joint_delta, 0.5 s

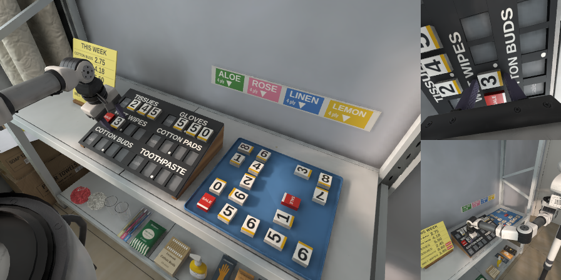R joints -90 90 94 81 87 69 101, 692 453 72, 31 0 -95, -95 2 -31, 54. Torso joints 576. Base. Camera 277 -149 567, 66 36 -66, 50 -87 2

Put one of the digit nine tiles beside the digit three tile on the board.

R481542493627501529511500 B500500500
